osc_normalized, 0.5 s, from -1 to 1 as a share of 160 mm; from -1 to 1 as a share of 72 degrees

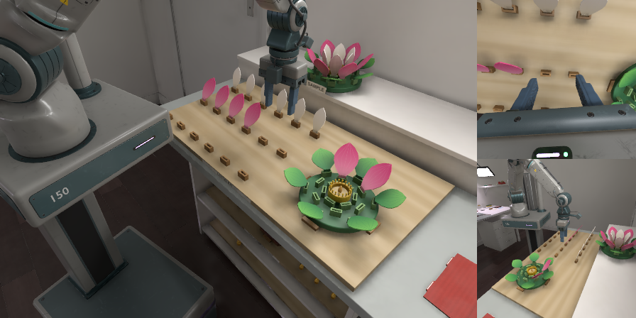R 328 449 135, 1 -3 -100, 100 -7 1, 61. Base. Camera 689 -186 549, -48 61 -63, 79 61 -2

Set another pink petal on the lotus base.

[-0.527, 0.116, -0.117, -0.022, -0.005, -0.103, -0.10, 0.000, 0.000, 0.000]
